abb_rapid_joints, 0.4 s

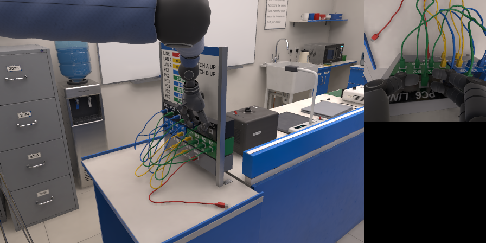R joints 87 44 -100 97 -63 -11 54, 859 -221 1046, 26 14 -96, 3 99 16, 24, tips 0 -24 158, 15 23 160, -15 23 160. Torso joints 905. Base. Camera 182 -1051 1464, 55 76 -34, 80 -59 -2
MoveAbsJ [86.9,43.5,-99.8,97.4,-62.7,-11.0,54.4], vmax, fine, tool0;
g_MoveTo 24.5;
Set_thumb [0.0,-24.3,158.2];
Set_index [15.2,22.7,160.3];
Set_middle [-15.2,22.8,160.3];
Set_torso [905.3];
Set_base [0.0,0.0,0.0];

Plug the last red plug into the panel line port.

MoveAbsJ [87.2,46.4,-98.9,104.4,-64.5,-12.9,58.0], vmax, fine, tool0;
g_MoveTo 24.7;
Set_thumb [0.0,-24.2,158.2];
Set_index [15.2,22.3,160.1];
Set_middle [-15.2,23.1,160.0];
